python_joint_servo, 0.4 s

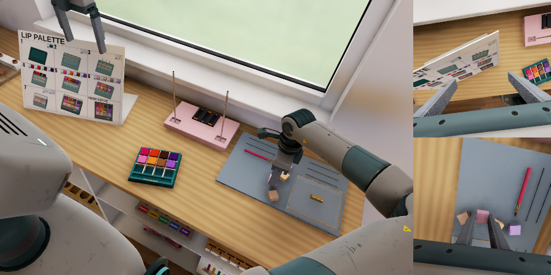R joints 93 45 -103 103 -90 79 -35, 605 -262 51, 0 0 -100, 100 4 0, 28. L joints 117 57 -97 85 -77 106 -151, 605 457 317, 0 0 -100, 0 -100 0, 128. Torso joints 650. Base. Camera 42 -243 813, 60 26 -76, 45 -89 6
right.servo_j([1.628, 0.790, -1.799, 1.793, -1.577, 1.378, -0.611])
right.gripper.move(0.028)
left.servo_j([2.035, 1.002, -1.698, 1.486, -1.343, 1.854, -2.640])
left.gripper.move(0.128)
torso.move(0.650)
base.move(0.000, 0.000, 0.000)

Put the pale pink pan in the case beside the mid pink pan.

right.servo_j([1.713, 0.686, -1.773, 1.904, -1.509, 1.429, -0.178])
right.gripper.move(0.000)
left.servo_j([2.036, 1.001, -1.698, 1.484, -1.343, 1.854, -2.640])
